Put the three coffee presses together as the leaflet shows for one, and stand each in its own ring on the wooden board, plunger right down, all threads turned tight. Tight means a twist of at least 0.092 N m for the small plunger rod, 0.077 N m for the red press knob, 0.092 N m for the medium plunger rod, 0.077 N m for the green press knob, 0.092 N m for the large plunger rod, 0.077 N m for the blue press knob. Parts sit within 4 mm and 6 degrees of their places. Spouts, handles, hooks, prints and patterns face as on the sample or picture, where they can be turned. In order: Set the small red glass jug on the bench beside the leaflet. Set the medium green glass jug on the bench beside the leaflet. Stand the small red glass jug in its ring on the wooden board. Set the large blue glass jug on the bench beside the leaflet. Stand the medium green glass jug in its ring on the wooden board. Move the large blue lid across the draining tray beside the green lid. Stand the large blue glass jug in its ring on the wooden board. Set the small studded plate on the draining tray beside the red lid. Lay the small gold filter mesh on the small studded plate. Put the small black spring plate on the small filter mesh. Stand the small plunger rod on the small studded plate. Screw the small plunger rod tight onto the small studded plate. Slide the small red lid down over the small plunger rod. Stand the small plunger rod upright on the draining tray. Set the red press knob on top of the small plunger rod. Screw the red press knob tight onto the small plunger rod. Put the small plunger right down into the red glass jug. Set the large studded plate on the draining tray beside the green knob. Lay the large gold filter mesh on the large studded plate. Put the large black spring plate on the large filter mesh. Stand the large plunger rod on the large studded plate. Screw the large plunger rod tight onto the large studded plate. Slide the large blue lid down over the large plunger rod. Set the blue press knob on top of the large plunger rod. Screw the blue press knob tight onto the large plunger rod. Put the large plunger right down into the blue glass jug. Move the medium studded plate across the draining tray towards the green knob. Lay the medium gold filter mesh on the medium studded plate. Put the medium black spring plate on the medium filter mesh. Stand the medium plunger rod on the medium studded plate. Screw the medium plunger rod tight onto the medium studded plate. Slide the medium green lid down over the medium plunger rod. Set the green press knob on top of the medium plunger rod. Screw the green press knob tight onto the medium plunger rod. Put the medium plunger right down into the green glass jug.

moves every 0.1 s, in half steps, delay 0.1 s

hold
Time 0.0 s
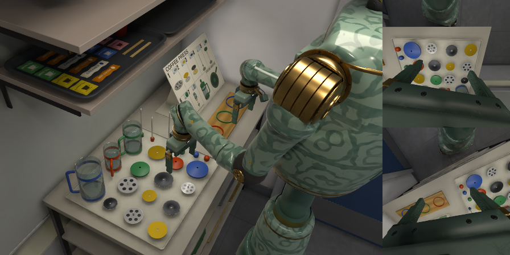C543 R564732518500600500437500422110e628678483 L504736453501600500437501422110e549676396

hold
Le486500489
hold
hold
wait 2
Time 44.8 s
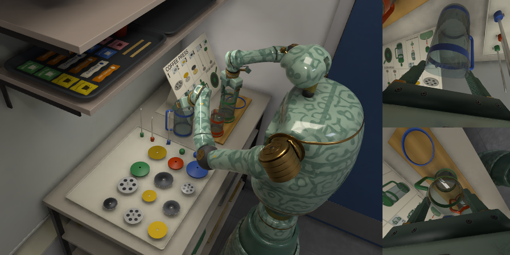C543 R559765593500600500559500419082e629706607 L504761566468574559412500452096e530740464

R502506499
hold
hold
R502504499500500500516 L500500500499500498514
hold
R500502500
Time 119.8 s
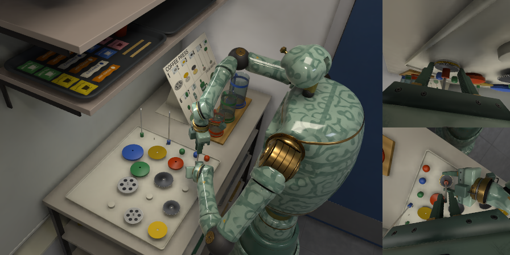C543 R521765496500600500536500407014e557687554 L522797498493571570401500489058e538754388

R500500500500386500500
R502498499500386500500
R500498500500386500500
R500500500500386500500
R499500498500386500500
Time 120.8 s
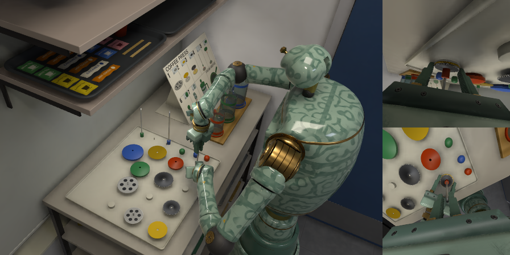C543 R521765496500600500563500578014e558705557 L522797498493571570401500489058e538754388

R500500500500386500500
R500500500501386502500
R502498499501386502500
R502498499500386500500e507536492
R500500500500386500500
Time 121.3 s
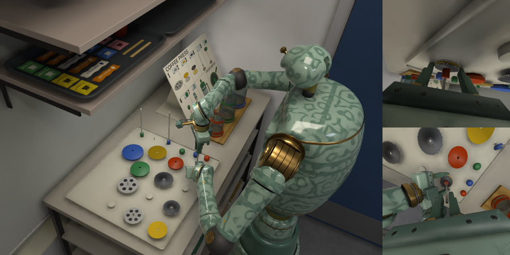C543 R521765496500600500464500593014e560713557 L522797498493571570401500489058e538754388

R500500500500386500500
R502498499500386500500
R502498499502394499500
R500500500501430502500
hold
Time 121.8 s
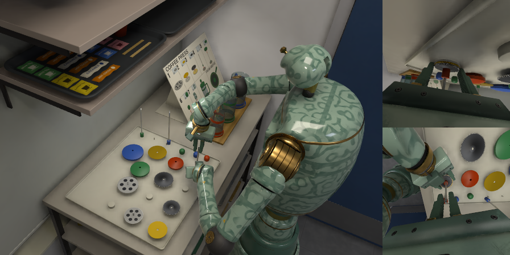C543 R521765496500600500402500522014e561721554 L522797498493571570401500489058e538754388

R501500502500496500500
R501498502500500500486
hold
R500500500500502500500
hold
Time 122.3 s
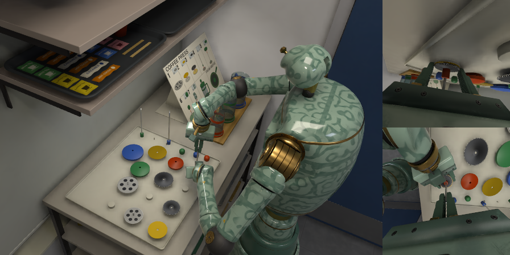C543 R521765497500600500401500517005e562722554 L522797498492571570401500489058e538754388

R500498500500508500500
R500498500501546502500e497494502
R500500500501588502500
R500500500500610503500
R500500500500614503500
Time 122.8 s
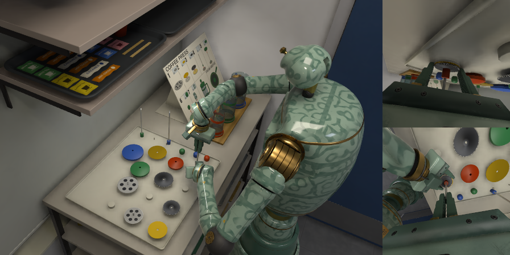C543 R521765496501600500418501557005e561720555 L522797498492571570401500489058e538754388

R502500499500614500500
R502500499500614500500
R502500499500614500500e495474504
R502500499500614500500
R502500499500614500500
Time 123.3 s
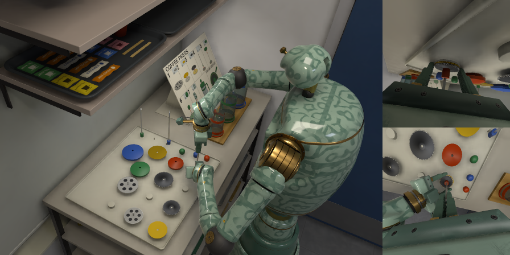C543 R521765497500600500507500600005e559712557 L522797498493571570401500489058e538754388

R502500499500614500500
R502502499498616501500
R502502499498614501500
R502502499498614501500
R502502499498614501500
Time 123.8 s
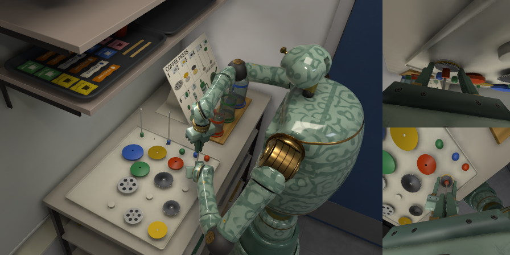C543 R521765497500600501590500544005e558703557 L522797498493571570401500489058e538754388

R502502499498614501500
R502502499500614500500
R500502500500614500500
R500504500500614500500
R500504500500614500500e498474491
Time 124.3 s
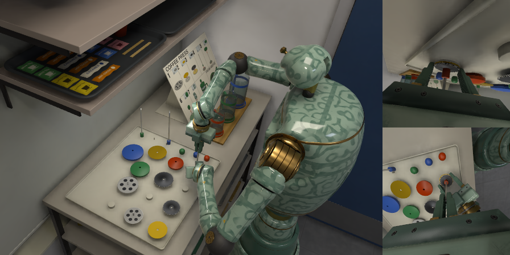C543 R521764496500600500583500444005e557693556 L522797498493571570401500489058e538754388

R500504500501614502500
R502504499501614502500
R503504500500614500500
R501504502500614500500
R501504502500614500500
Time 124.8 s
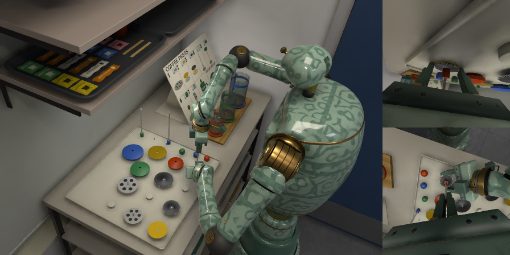C543 R521764496500600500493500400005e557684553 L522797498493571570401500489058e538754388

R500504500502614499500
R503504500502614499500
R501504502503614500500
R501504502501606502500
R501504502503568500500
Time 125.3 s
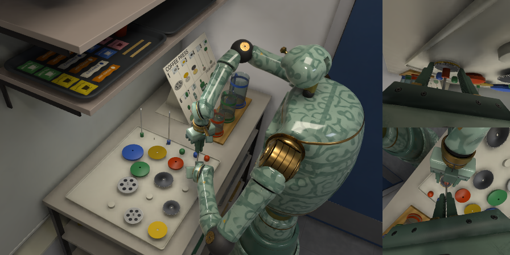C543 R521764496500600499411500455005e557675548 L522798498492571570401500489058e538754388

R501504502502526499500
hold
hold
R503504500500498500526
hold
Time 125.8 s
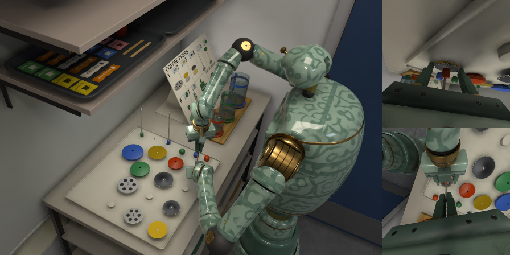C543 R521764496500600500403500475005e558672545 L522798498493571570401500489058e538754388

hold
hold
hold
R502490499
R501478502
R501462502500496500500
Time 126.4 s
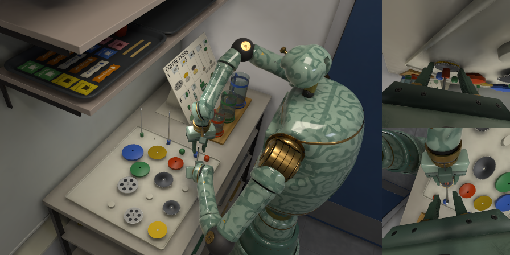C543 R521764496500600500403500474031e558672545 L522797498493571570401500489058e538754388

R504450502498488501540
R511450507495468507540
R516458513491446512540 L501500502500500500513
R521468517491426517540 L501500502
R525474519490414520500 L502498499
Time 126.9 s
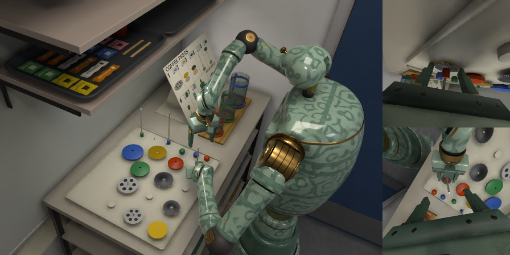C543 R523753498495600496412494453089e562666553 L522798498493571570401500489070e538754388

R528476519493408523500 L502492493
R528476519497408528500 L503482488
R528476519499408531500 L501462482
R528476519503410533500 L501442479498500501513
R528476519506412536500 L499422486
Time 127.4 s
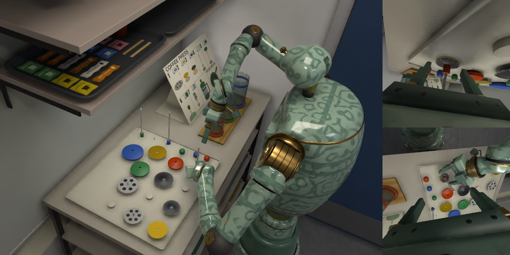C543 R530747503480596481478477405110e571671574 L522793496493571570401500489071e537752385

R528474519507414538500 L495406494
R526474520510416538500 L493394501499502498500
R524478517511424537500 L494392505
R520484512511442530500 L492390506497502500500
R512490509506464521500 L492392506
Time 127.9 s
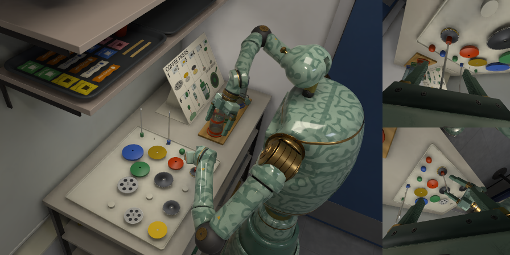C543 R537740508467589468556491418110e584679590 L521769494493572570401500490084e528743384

R505494503503482510500 L485400510
L472414517497502500500
L451442531
L433472540
L431508542
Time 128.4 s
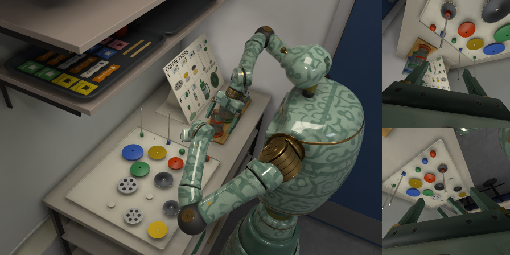C543 R538739509464587465570500428110e587680593 L514746498494573568400500491084e514732393

L442538536498500501500e501526537
L462572522497500500500e517542522
L477594513e529548508
L487608506498502501500e537550499
L492612503
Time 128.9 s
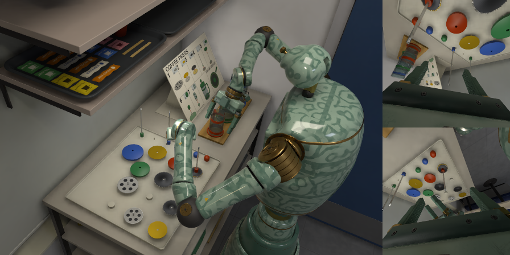C543 R538739509464587465570500428110e587680593 L501757506495574567400501492084e515738401

L494610502498500501500
L494602502
L494578502498500501500
L497552500
L500524500
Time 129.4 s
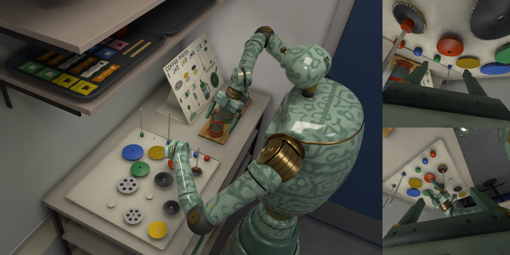C543 R538739509464587465570500428110e587680593 L499784507495575566400500493084e523749402

hold
hold
hold
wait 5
L502506499
L502514499
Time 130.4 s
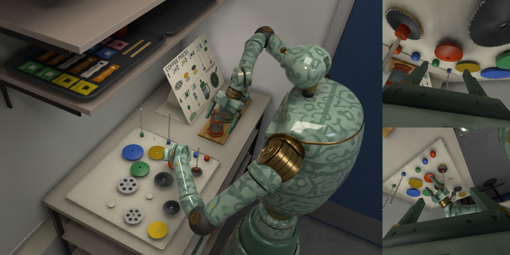C543 R538739509464587465570500428110e587680593 L499787507495575566400500493084e524750402

L502524499
L500530500
L501530502
L503530500
L502522499
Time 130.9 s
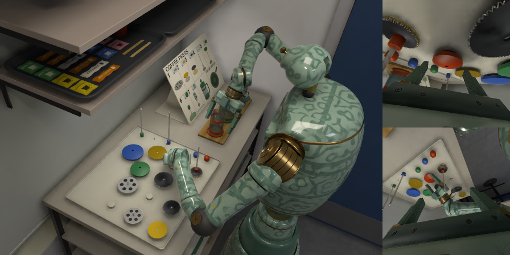C543 R538739509464587465570500428110e587680593 L499793507495575566400500493084e526752403

L499514498
L500506500
hold
hold
L500498500499500498481
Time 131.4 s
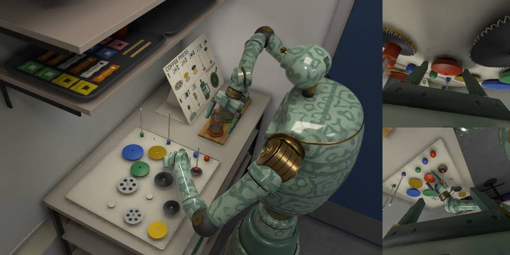C543 R538739509464587465570500428110e587680593 L499797507495575566400500493084e527753403

hold
hold
hold
L502498499501500502494
hold
